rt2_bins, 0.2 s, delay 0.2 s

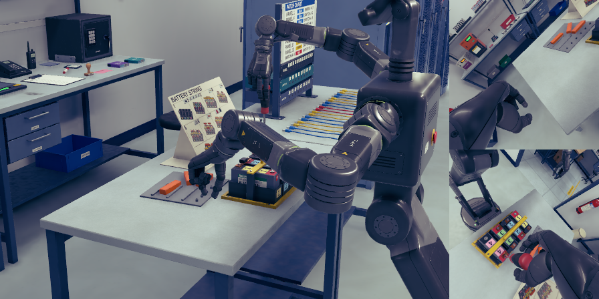R 491 -292 308, 6 -30 -95, -16 94 -31, 38, tips 15 20 124, 24 73 126, 6 73 125, -10 40 66, -21 39 60. L 366 371 201, 0 0 -100, -99 17 0, 6, tips 16 -32 124, 16 -62 126, 6 -43 74, -10 -40 66, -22 -39 59. Base. Camera -306 1658 792, 42 -85 -31, -90 -44 0

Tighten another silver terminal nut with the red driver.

0 128 129 128 128 128 103 186 128 135 128 128 121 128 128 122 128 128 128 128 128 128 128 128 128 128 128 128 128 239 128 128 128 128 128 128 128 128 128 128 128 128 128 128 128 128 128 128
